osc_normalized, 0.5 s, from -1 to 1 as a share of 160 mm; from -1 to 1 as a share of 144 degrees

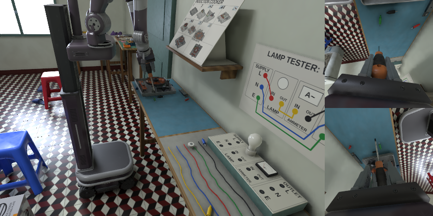R 324 -213 234, 29 30 -91, -95 18 -24, 48. L 334 -169 227, 14 -50 -86, 95 -18 26, 32. Base. Camera 40 -1300 603, 29 82 -49, 95 -31 5

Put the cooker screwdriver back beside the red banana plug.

[0.067, 0.065, -0.207, -0.003, 0.001, -0.003, -0.03, -0.001, -0.001, -0.001, 0.000, 0.000, 0.000, 0.51, 0.000, 0.000, 0.000]
